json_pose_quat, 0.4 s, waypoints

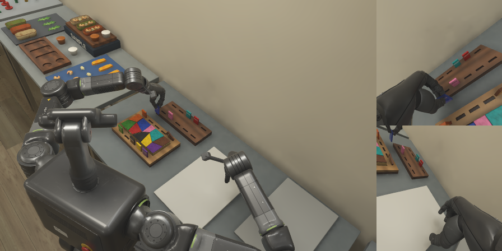R 392 -298 112, 0 1 -100, 98 18 0, 34, tips 15 13 124, 15 81 126, 6 43 74, -10 40 66, -22 39 60. L 577 134 103, 1 0 -100, -95 32 -1, 2, tips 15 -37 125, 23 -53 126, 7 -54 125, -10 -41 57, -21 -40 53. Base. Camera -225 -393 986, 63 28 -73, 47 -88 6
{"right": {"position": [0.392, -0.298, 0.112], "rotation": [0.003, -0.641, -0.767, -0.002], "gripper": 0.034, "thumb": [0.015, 0.013, 0.124], "index": [0.015, 0.081, 0.126], "middle": [0.006, 0.043, 0.074], "ring": [-0.010, 0.040, 0.066], "little": [-0.022, 0.039, 0.060]}, "left": {"position": [0.577, 0.134, 0.103], "rotation": [0.005, -0.585, 0.811, -0.003], "gripper": 0.002, "thumb": [0.015, -0.037, 0.125], "index": [0.023, -0.053, 0.126], "middle": [0.007, -0.054, 0.125], "ring": [-0.010, -0.041, 0.057], "little": [-0.021, -0.040, 0.053]}, "base": [0.000, 0.000, 0.000]}

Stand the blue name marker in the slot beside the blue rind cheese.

{"right": {"little": [-0.021, 0.039, 0.060]}, "left": {"position": [0.532, 0.145, 0.088], "rotation": [0.001, -0.584, 0.811, 0.000], "gripper": 0.000, "thumb": [0.016, -0.048, 0.121], "index": [0.023, -0.047, 0.124], "middle": [0.006, -0.049, 0.123], "ring": [-0.010, -0.042, 0.056], "little": [-0.021, -0.041, 0.051]}}
